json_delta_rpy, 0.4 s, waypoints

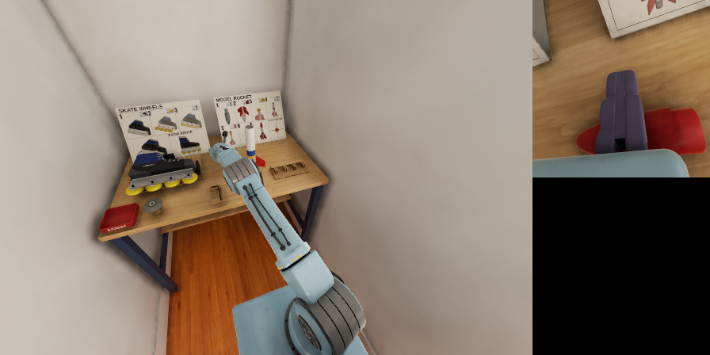R 915 104 46, 87 -14 -48, -15 -99 1, 0. Camera 19 158 617, 70 -24 -67, -32 -95 0

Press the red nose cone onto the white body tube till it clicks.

{"arm": {"position": {"x": 0.4, "y": -0.6, "z": -5.3}, "rotation": {"roll": 0.0, "pitch": -0.2, "yaw": 0.1}}}
